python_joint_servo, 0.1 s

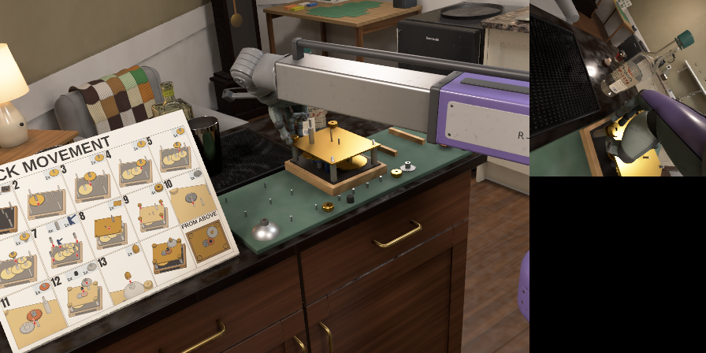R joints -36 93 299 -39 -92 69, 748 374 102, -13 -16 -98, 78 -62 0, 28, tips 15 26 122, 24 68 123, 6 69 122, -8 29 71, -17 30 61. Torso joints 710. Base. Camera -412 626 599, 88 -13 -45, -21 -97 -12
arm.servo_j([-0.636, 1.625, 0.299, -0.674, -1.613, 1.204])
arm.gripper.move(0.028)
arm.move_thumb(0.015, 0.026, 0.122)
arm.move_index(0.024, 0.068, 0.123)
arm.move_middle(0.006, 0.069, 0.122)
arm.move_ring(-0.008, 0.029, 0.071)
arm.move_little(-0.017, 0.030, 0.061)
torso.move(0.710)
base.move(0.000, 0.000, 0.000)

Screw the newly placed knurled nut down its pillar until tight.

arm.servo_j([-0.636, 1.625, 0.297, -0.674, -1.603, 1.190])
arm.gripper.move(0.030)
arm.move_thumb(0.015, 0.025, 0.122)
arm.move_index(0.024, 0.071, 0.123)
arm.move_middle(0.006, 0.070, 0.123)
arm.move_ring(-0.008, 0.030, 0.074)
arm.move_little(-0.017, 0.031, 0.066)
